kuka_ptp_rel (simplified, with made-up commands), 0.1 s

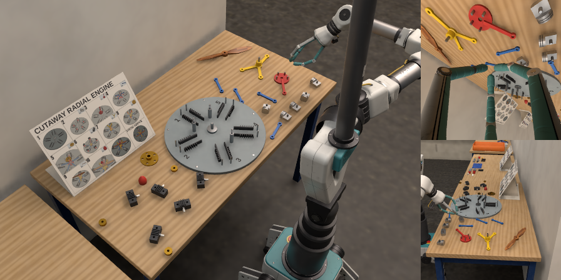R joints 77 118 -75 106 -50 58 39, 427 -505 174, 53 36 -77, -50 86 6, 15, tips 0 -14 199, 12 7 200, -12 7 200. Torso joints 251. Base. Camera -163 893 1346, 39 -52 -76, -80 -59 -1

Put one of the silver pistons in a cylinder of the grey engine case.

PTP_REL {A1 3.89, A2 -1.58, A3 -1.24, A4 -0.99, A5 -5.51, A6 5.34, A7 3.23}
